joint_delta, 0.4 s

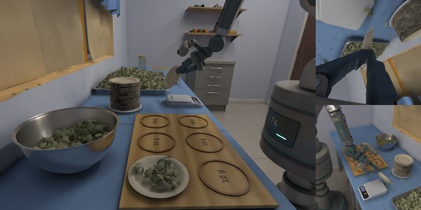R joints 55 37 123 -30 -33 56, 442 -476 194, 64 -45 -62, 77 34 54, 1. Torso joints 221. Base. Camera 617 531 342, -6 -94 -33, -100 5 3

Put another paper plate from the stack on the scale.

R578548520362366616499 B500500500
